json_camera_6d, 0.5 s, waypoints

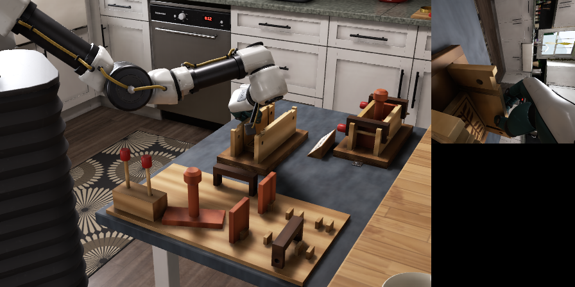R 98 -65 1407, 38 37 85, -86 -20 47, 7, tips 15 34 124, 24 56 125, 6 56 125, -10 43 56, -22 42 51. Base. Camera 638, -1 -90 -43
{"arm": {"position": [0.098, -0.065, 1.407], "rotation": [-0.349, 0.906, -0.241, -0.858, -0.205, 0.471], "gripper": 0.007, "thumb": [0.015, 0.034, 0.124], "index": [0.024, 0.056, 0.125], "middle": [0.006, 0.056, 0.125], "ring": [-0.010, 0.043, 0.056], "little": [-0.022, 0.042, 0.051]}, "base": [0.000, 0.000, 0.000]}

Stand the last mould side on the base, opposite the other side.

{"arm": {"position": [0.097, -0.064, 1.407], "rotation": [-0.349, 0.905, -0.243, -0.858, -0.205, 0.471], "gripper": 0.034, "thumb": [0.015, 0.018, 0.124], "index": [0.024, 0.073, 0.125], "middle": [0.006, 0.073, 0.125], "ring": [-0.010, 0.040, 0.059], "little": [-0.022, 0.042, 0.054]}, "base": [0.001, 0.000, -0.001]}
